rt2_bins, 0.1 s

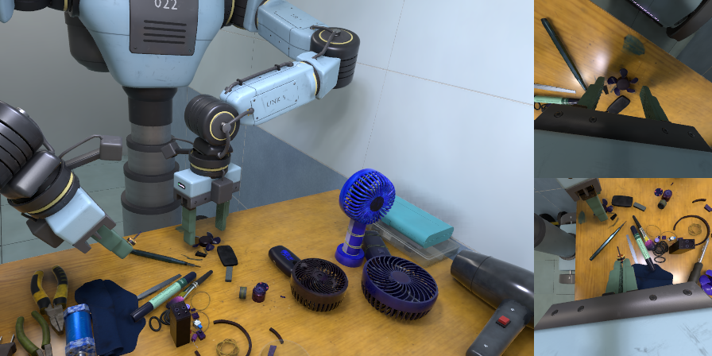R 443 -183 84, -10 56 -82, 98 18 0, 3. L 379 -20 30, 0 -1 -100, -27 96 -1, 63. Camera 885 -271 405, -73 54 -42, 55 83 12

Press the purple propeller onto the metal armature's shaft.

0 128 128 128 128 128 128 254 128 128 124 128 128 128 109
